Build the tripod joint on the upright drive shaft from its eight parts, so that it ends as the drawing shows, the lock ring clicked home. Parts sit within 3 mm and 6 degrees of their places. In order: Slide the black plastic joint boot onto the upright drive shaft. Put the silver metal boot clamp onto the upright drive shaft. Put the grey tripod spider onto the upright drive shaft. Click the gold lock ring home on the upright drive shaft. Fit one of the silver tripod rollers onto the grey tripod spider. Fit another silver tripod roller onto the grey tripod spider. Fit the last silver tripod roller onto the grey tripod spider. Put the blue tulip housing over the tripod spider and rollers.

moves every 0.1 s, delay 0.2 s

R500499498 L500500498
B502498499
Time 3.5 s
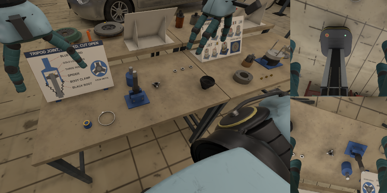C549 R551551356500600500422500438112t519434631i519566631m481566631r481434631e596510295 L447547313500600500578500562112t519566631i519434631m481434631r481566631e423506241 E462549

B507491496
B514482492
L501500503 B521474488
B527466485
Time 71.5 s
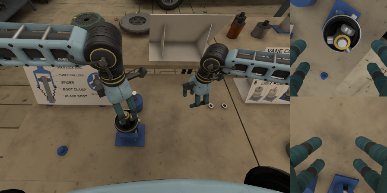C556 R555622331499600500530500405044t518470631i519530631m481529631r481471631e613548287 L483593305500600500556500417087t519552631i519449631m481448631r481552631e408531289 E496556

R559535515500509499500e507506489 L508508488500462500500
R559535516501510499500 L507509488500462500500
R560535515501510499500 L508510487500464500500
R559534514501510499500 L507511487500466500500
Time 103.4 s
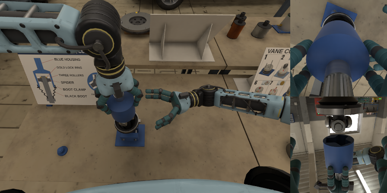C556 R509606310404500474526500404112t519434631i519566631m481566631r481434631e613569280 L484584303500600500593500536065t519539631i519459632m481459631r481539631e409523286 E496556

L500497498501478500500e502496499
L500498498500478500500e502495499
L500498498500478500500
L500499498500479500500
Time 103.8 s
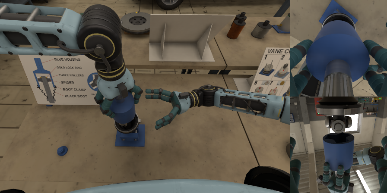C556 R509606310404500474526500404112t519434631i519566631m481566631r481434631e614570280 L484585303500600500581500558065t519539631i519459632m481459631r481539631e409522286 E496556

L500500498500484500500
L499502497500489500500
L499504498
L499506498
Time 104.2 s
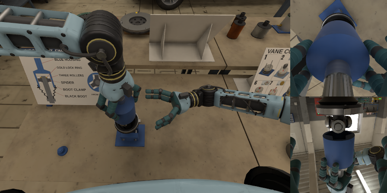C556 R509606310404500474526500404112t519434631i519566631m481566631r481434631e613570280 L484587303500600500561500579065t519539631i519459632m481459631r481539631e410522286 E496556

L500507498e502503502
L500506497500502500500e503503502
L500504498500506500500e503503502
L500502498501510500500e502504502
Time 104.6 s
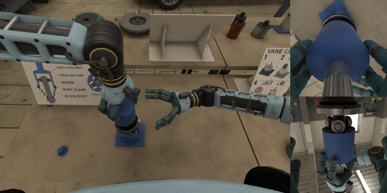C556 R509606310404500474526500404112t519434631i519566631m481566631r481434631e613570280 L484592303500600500557500582065t519539631i519459632m481459631r481539631e410523287 E496556

L499500498501516500500
L499499497500520500500e500503501
L499498498500522500500
L500497498500522500500
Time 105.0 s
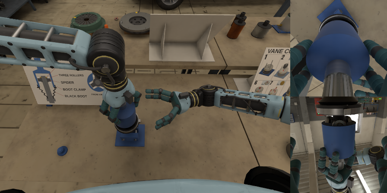C556 R509606310404500474526500404112t519434631i519566631m481566631r481434631e613569280 L484595303500600500566500575065t519539631i519459632m481459631r481539631e410525288 E496556

L500497498500522500500
L500497497500523500500
L499497497500523500500
L499497498501523500500
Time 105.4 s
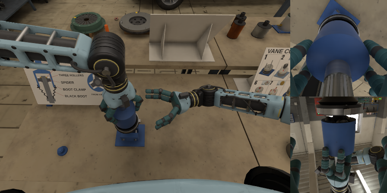C556 R509606310404500474526500404112t519434631i519566631m481566631r481434631e613569280 L484597303500600500584500554065t519539631i519459632m481459631r481539631e410526288 E496556

L500498498501522500500e501502501
L500499498500521500500
L500500498500517500500
L500502498500512500500
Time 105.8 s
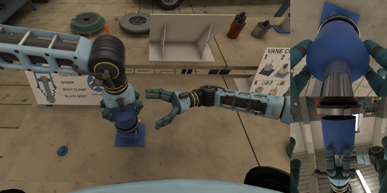C556 R509606310404500474526500404112t519434631i519566631m481566631r481434631e614569280 L484598303500600500596500529065t519539631i519459632m481459631r481539631e410528289 E496556

L500504497
L499505497
L499503498
L499500498
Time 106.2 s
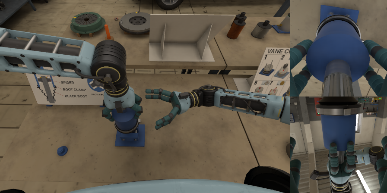C556 R509606310404500474526500404112t519434631i519566631m481566631r481434631e613570280 L484601303500600500599500512065t519539631i519459632m481459631r481539631e410530289 E496556

hold
hold
hold
L500494498
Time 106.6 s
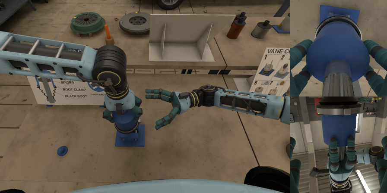C556 R509606310404500474526500404112t519434631i519566631m481566631r481434631e613570280 L484603303500600500599500512065t519539631i519459632m481459631r481539631e410531290 E496556

hold
hold
hold
hold
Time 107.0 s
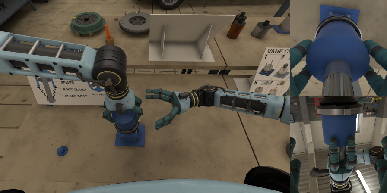C556 R509606310404500474526500404112t519434631i519566631m481566631r481434631e613570280 L484603303500600500599500512065t519539631i519459632m481459631r481539631e410531290 E496556

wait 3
R501499498 Lt499473494i500542488m500543487r500459487
R509499498 L500500498t500487499i500521498m500522498r500479497
R520499499 L500499498t500501500i500499500m500499500r500501500
R535499501 L499493498t500502500i500498500m500498500r500502500
R546499503 L499483498t500504500i500496500m500496500r500504500
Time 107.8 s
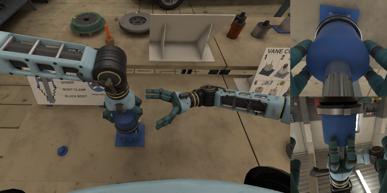C556 R510606310404500474526500404112t519434631i519566631m481566631r481434631e614569280 L484603303500600500599500512065t519539631i519458632m481459631r481539631e410531290 E496556

R544499503500500500500 L499470499t500512500i500489500m500489500r500512500
R535499501 L499459499t499517499i500484499m500484499r500516499
R520499501 L494454500t499512500i500489499m500490499r500512499
R508499500 L487453501t499505500i500496499
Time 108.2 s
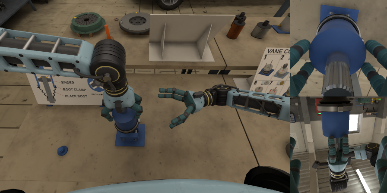C556 R524606312403500474526500403112t519434631i519566631m481566631r481434631e618566275 L484598303500600500599500512076t519545631i519453632m481454631r481544631e409529289 E496556

L472458502i500501500r500502500
L458464503t500499500i500502500m500501500
L445472504e461500466
L437478506
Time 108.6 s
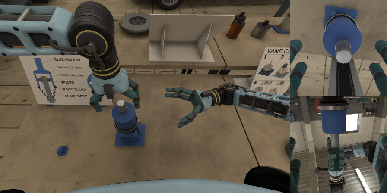C556 R529606312403500474526500403112t519434631i519566631m481566631r481434631e619565273 L481584304500600500599500512098t518557631i519443631m481444631r481555631e405524285 E496556

L433484506500500501500
L432488506
L434493506
L438496506
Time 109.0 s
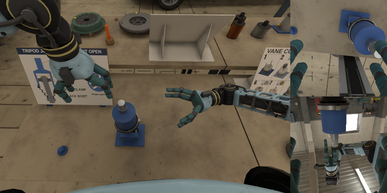C556 R529606312403500474526500403112t519434631i519566631m481566631r481434631e620565274 L460573306501600500599499512095t518556631i519444631m481444631r481556631e391526272 E496556

L450499505
L463501503
L479501501
hold
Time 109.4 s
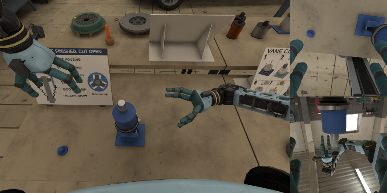C556 R529606312403500474526500403112t519434631i519566631m481566631r481434631e620565274 L438571308502600500599498512095t518556631i519444631m481444631r481556631e381533259 E496556

hold
hold
hold
hold
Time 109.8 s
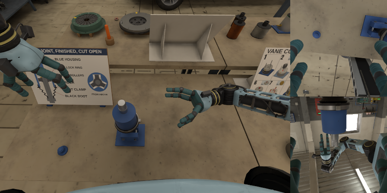C556 R529606312403500474526500403112t519434631i519566631m481566631r481434631e620565274 L433572309501600500599499512095t518556631i519444631m481444631r481556631e380534256 E496556

hold
R500500500 L500500500
hold
hold
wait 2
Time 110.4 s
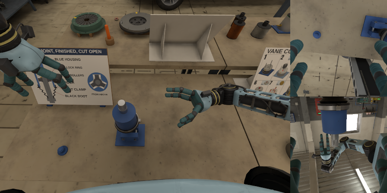C556 R529606312403500474526500403112t519434631i519566631m481566631r481434631e619565274 L433572309500600500599500512095t518556631i519444631m481444631r481556631e380534256 E496556

hold
hold
hold
hold
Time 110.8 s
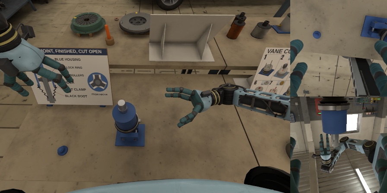C556 R529606312403500474526500403112t519434631i519566631m481566631r481434631e619565274 L433572309500600500599500512095t518556631i519444631m481444631r481556631e380534256 E496556

hold
hold
hold
hold
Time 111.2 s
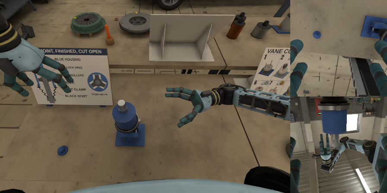C556 R529606312403500474526500403112t519434631i519566631m481566631r481434631e619565274 L433572309500600500599500512095t518556631i519444631m481444631r481556631e380534256 E496556

done
